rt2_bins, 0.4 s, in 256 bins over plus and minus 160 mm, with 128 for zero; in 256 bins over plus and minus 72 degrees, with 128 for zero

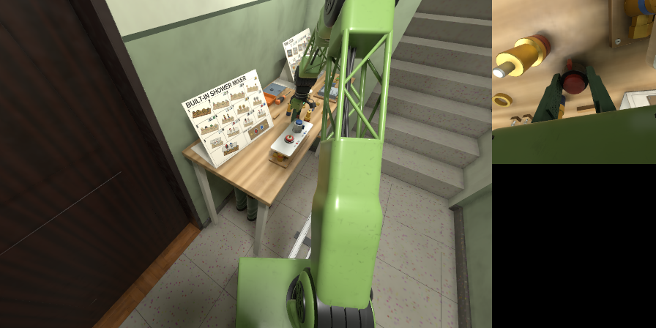R 890 -51 21, 0 0 -100, -83 55 0, 41. Camera 18 197 641, 66 2 -76, 3 -100 0

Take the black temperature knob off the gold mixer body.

0 128 129 118 128 128 129 177
